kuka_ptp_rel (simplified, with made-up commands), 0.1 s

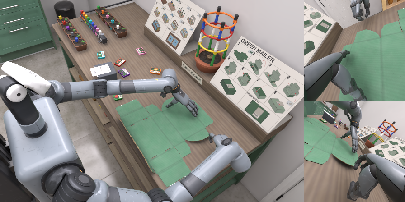R joints 45 31 -10 62 79 -77 -59, 702 -213 845, 10 24 -97, 39 88 26, 23, tips 17 20 107, 26 73 108, 6 44 75, -13 40 67. L joints 54 23 -36 66 56 -72 -14, 698 76 824, -11 11 -99, -65 74 15, 96, tips 17 14 121, 33 -143 96, 6 -150 104, -22 -144 97. Torso joints 589. Base. Camera 145 -531 1819, 35 56 -75, 86 -51 2

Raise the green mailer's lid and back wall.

R: PTP_REL {A1 0.09, A2 0.05, A3 0.09, A4 -0.41, A5 0.10, A6 -0.09, A7 -0.33}
L: PTP_REL {A1 -3.66, A2 2.77, A3 1.29, A4 6.51, A5 1.67, A6 -1.86, A7 -2.14}
L: SET_middle({middle_x 0.0, middle_y -1.4, middle_z -2.1})
